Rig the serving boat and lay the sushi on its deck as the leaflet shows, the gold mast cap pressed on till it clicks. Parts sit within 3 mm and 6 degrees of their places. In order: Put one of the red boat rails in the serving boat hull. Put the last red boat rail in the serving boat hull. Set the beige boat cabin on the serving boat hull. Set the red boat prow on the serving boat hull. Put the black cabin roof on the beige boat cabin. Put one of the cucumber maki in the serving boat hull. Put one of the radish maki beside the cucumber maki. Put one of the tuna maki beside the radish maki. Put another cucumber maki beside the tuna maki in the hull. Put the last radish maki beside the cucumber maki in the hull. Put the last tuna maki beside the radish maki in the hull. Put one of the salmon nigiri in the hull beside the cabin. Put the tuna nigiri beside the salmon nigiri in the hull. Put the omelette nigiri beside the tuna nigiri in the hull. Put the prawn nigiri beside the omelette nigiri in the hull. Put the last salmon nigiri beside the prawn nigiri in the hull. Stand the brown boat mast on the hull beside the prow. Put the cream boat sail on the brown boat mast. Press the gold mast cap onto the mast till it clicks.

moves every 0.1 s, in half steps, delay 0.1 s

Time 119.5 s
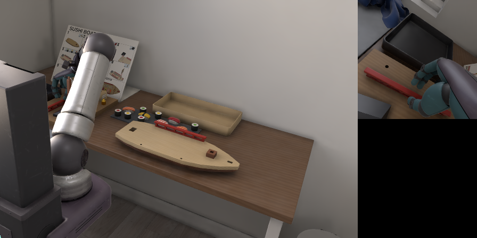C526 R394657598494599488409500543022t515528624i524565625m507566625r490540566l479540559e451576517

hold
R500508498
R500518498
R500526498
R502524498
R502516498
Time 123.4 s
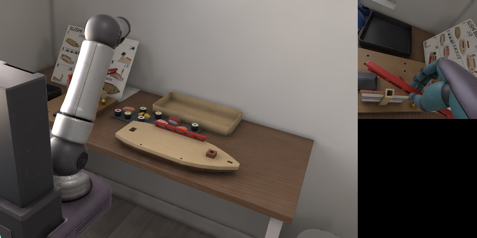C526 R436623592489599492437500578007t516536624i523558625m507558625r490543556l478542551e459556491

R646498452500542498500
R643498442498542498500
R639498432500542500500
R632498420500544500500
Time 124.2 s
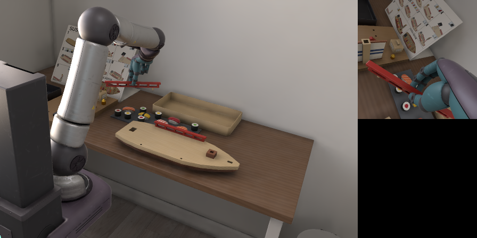C526 R477623571486599497478500598006t516536624i523558625m507557625r490543556l478542551e458547469

R584500370500544498500
R574500365498542498500
R568498361498542500500
R562500359498542500500
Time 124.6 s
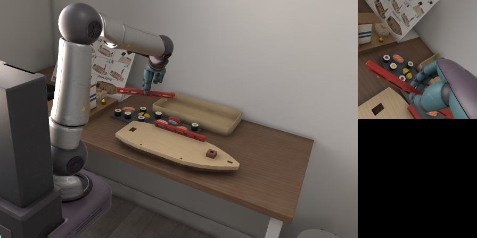C526 R489623551487599500501500600006t516536624i523558625m507557625r490543556l478542551e449544456

R558502356500544500500
R556510356500544500500
R556522358500544500500
R552544368498542500500
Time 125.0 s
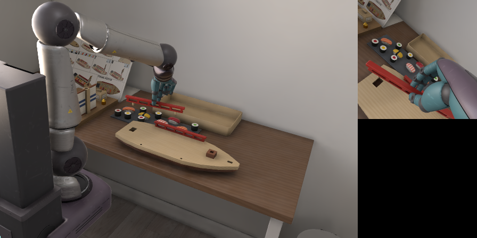C526 R498625529487599504525499597006t516536624i523558625m507557625r490543556l478542551e438544447

R545572384498538500500
R536596410498530500500
R523618441
R513616469500510500500
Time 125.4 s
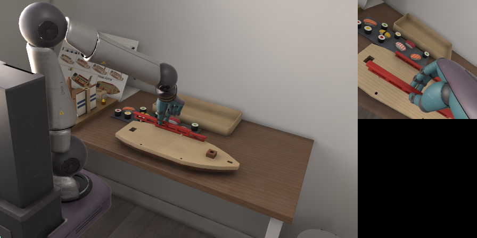C526 R505637514487599506541500591006t516536624i523558625m507557625r490543556l478542551e436544447

R505600486
R502570492
R500540496
hold
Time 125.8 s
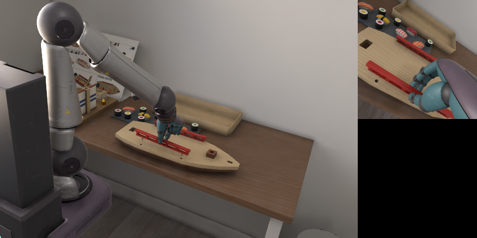C526 R505650512487599506543500590006t516536624i523558625m507557625r490543556l478542551e444544451

hold
hold
Rt501521492i499491497
hold
hold
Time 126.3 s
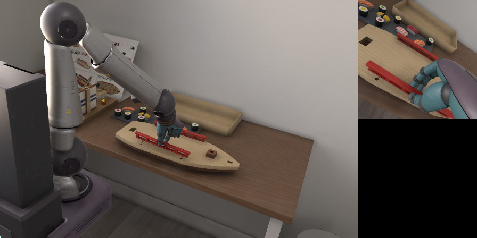C526 R506651512488599506543500590007t516536624i524559625m507557625r490543556l478542551e444544451

hold
R498500500
R498500502
hold
hold
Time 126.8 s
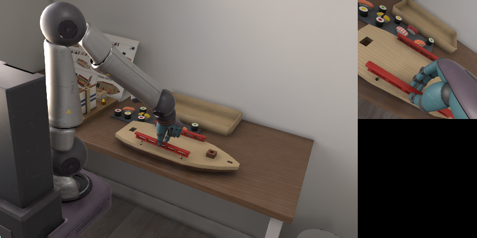C526 R505651512488599506543500590007t516536624i524558625m507558625r490543556l478542551e444544451

hold
Rl501499502
hold
hold
Rl501499501
Rl501498501
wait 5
R500500498500496498500
R500500500498494498500
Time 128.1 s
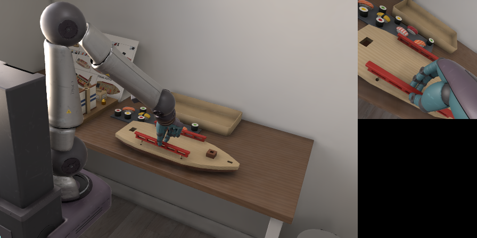C526 R505651513488599506543500590007t516536624i524558625m507558625r490543556l479539553e444544451

R500500500498492498500
R500502500
R500506500
R500510498500498500500
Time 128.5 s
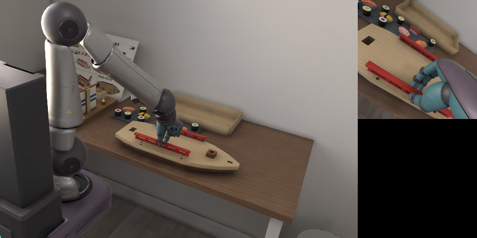C526 R505652513489599505539500592007t516536624i524558625m507558625r490543556l479539553e445544452

R500512498
R500512498
R500512498
R500510500
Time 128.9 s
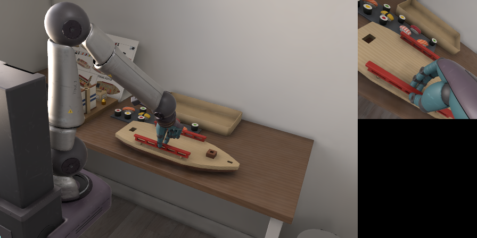C526 R505654513488599505539500592007t516536624i524558625m507558625r490543556l479539553e446544453

R500510500
R500510500
R500512498
R500510498
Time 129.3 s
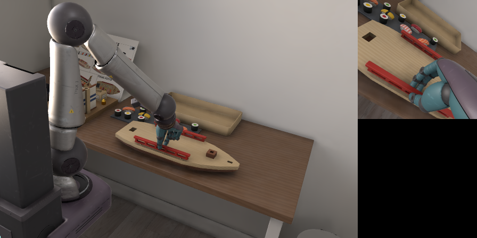C526 R505655513488599505539500592007t516536624i524558625m507558625r490543556l479539553e448544453

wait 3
Rt501516495i499493498m499490496l500499501
Rt500505499i500498500m500497499
Rt500499500i500501500m500501500l500501500
Rt500497500i500503500m500503500l500501500
Rt500495499i500505499m500505499
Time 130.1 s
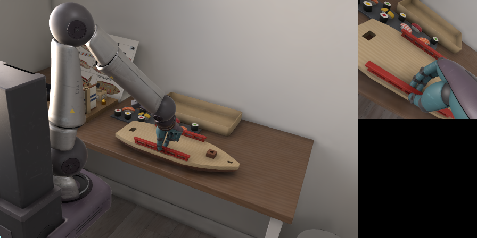C526 R505656513488599505539500592010t516535625i524560626m507559626r489543556l478539553e448544454

Rt499492499i500508499m500508499r500498503l501500502
Rt499494500i500504500m500506500r500499503l501499503
Rr500498507l501500505
Rm499500500r500499504
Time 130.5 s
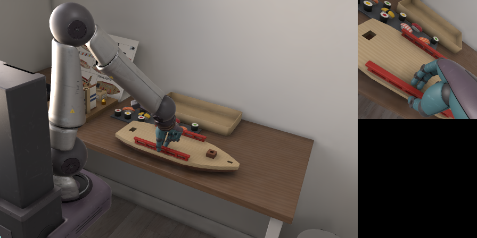C526 R505656513488599505539500592024t515528624i524566625m507566625r490542559l478538555e448544454

hold
Rt500501500r500500502l501500502
hold
Rr500500502l500500501
Rr500500502
hold
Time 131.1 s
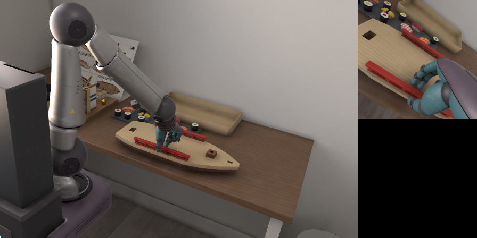C526 R505656513488599505539500592023t515528625i524565625m506566625r490541565l478539560e448544454

hold
R500490500r500499501
R500482500
R500474500
R500472498
R500478498
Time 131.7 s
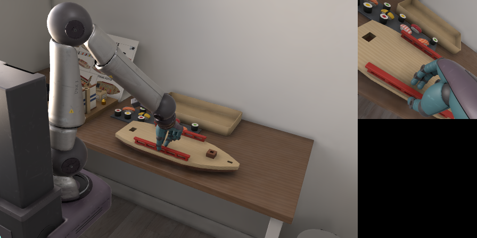C526 R505654513489599505539500592023t515528625i524565625m506566625r490540566l478539560e446544453

hold
hold
hold
hold
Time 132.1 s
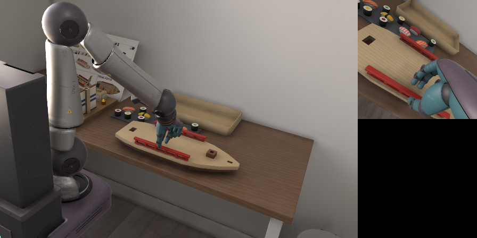C526 R505652513488599505539500592023t515528625i524565625m506566625r490540566l478539560e445544452

R495494518t500488500i499512500m500512500
R488488540t500482500i499519500m500518500
R481486577498500498500t500483500
R473488607i500509500
R466492633498500496500
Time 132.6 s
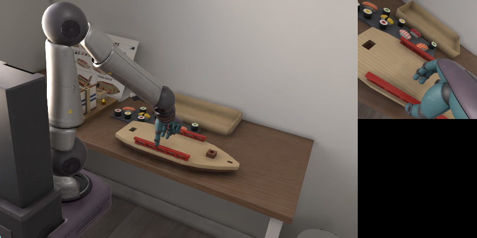C526 R504650519489599504539501592056t515511625i523583625m506583625r490540566l478539560e446544453

R461494646500502496500
R459494652500502496500
R457492654500502496500
R453492652500502496500
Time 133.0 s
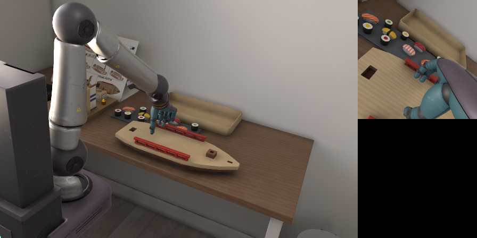C526 R498649541491600503539501592060t515509625i524584625m506584625r490540566l478539560e451545460

R449492650500502496500
R439492647500502496500
R434492643500502496500
R422492639500502496500
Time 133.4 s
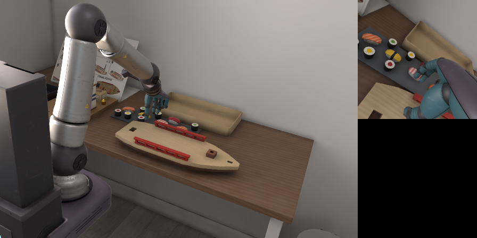C526 R490648564493600502540501592060t515509625i524584625m506584625r490540566l478539560e452548474

R414492632500502496500
R404492626500502496500
R397494620500502496500
R389494611500502496500e423538577
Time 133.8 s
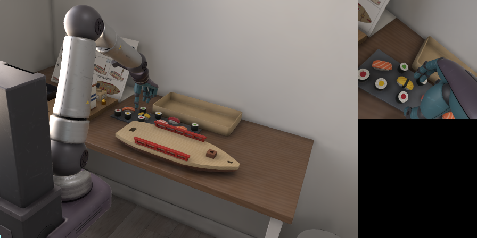C526 R477648585495600501541501591060t515509625i524584625m506584625r490540566l478539560e444552487

R383494605500502496500
R378492599500500496500
R374492595500500496500
R372492590500500496500
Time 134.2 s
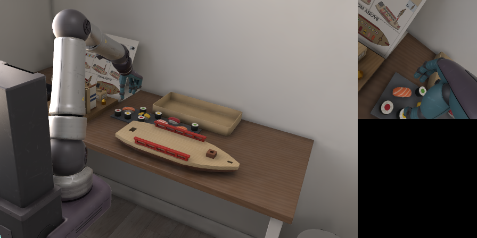C526 R459647602497600501541501591060t515509625i524584625m506584625r490540566l478539560e432558498

R370496588500502496500
R372502586500502496500
R380512581500502496500
R407526562
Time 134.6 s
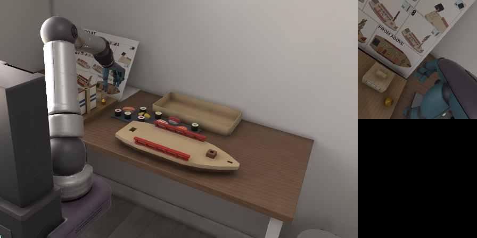C526 R440647616499600500542500591060t515509625i524584625m506584625r490540566l478539560e421568507

R436534541500500498500
R465528522
R484516509500500500500
hold
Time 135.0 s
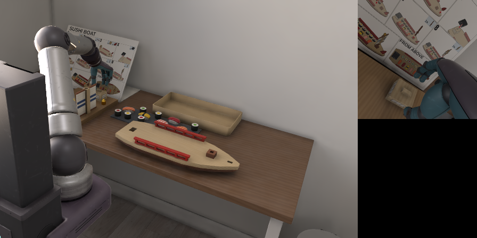C526 R429651623500600500542500591060t515509625i524584625m506584625r490540566l478539560e417574511

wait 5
R502498496
hold
hold
hold
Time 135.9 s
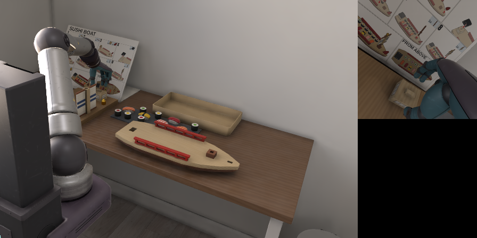C526 R429652623500600500542500591060t515509625i524584625m506584625r490540566l478539560e417574511

R500516496
R500534496
R500548496
R500546498
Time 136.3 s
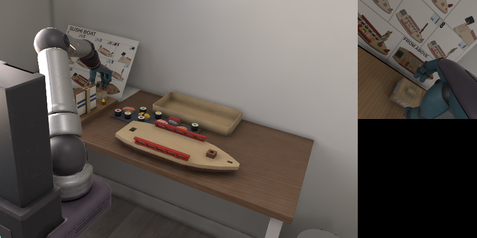C526 R429656623500600500542500591060t515509625i524584625m506584625r490540566l478539560e416575512

R500532498
hold
hold
hold
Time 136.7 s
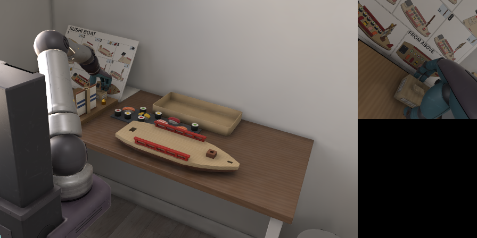C526 R429660623500600500542500591060t515509625i524584625m506584625r490540566l478539560e416577513

hold
Rt500505500i500495500m500495500
hold
Rt500505500i500495500m500495500
Rt500504500i500495500m500495500
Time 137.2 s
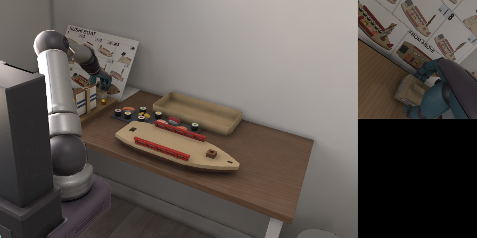C526 R429660623500600500542500591051t515513625i524580625m506579625r490540566l478539560e416577513

Rt500504500i500495500m500495500
Rt500504500i500495500m500495500
Rt500504500i500495500m500495500
Rt500501500i500499500m500499500
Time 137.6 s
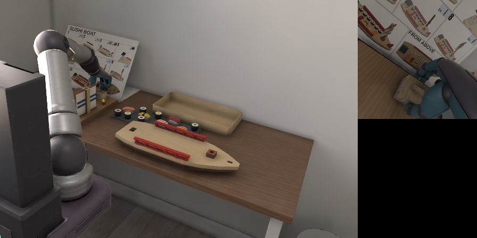C526 R429660623500600500542500591043t515516625i524575626m506575626r490540566l478539560e416577513

Rt501509498i500496499m500496499r500501499l501500499
Rt501517497i499492499m500493498r500500497l501500497
R500496498t501522495i499489498m500490497
R500484498r500500497
R502466496500498500500t502522495i499488497m500488496r500500497l501501497
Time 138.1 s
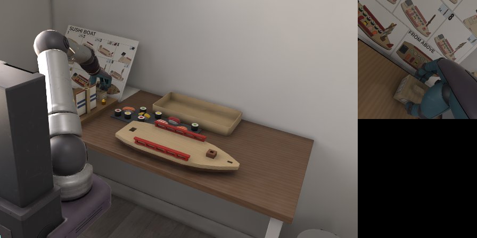C526 R429660623500600500542500591041t515519624i524575626m506575625r490540563l479539557e416577513

R506442492500492500500
R513424487500484500500r500500497
R527420473500472500500m499489497r500501497l500500498
R544426460500462500500
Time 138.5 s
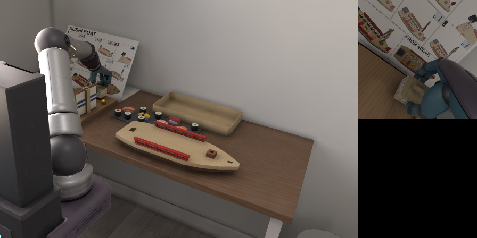C526 R430652622500600500538500592041t515518624i524574625m506574625r490540560l479540554e420571510

R561440445500454500500r500501497l500500498
R571456435500452500500
R575470429500450500500
R577482427500450500500m500489497r500501499l500501499
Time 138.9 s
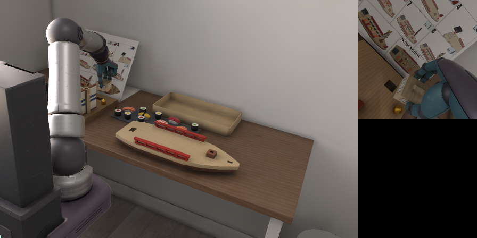C526 R439644614500600499516501599041t515518624i524574625m506574625r490541557l479540552e434561502

R577488425500450500500
R576494421502450500500
R574496419502450502500r500501499l500501499
R570496415502450500500
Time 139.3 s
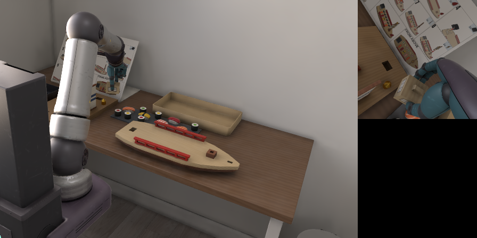C526 R451642603500600500490500599041t515518624i524574625m506574625r490542557l478541551e451556493

R566496413500450500500
R560496411500450500500
R556496406500448500500
R552496404500448500500
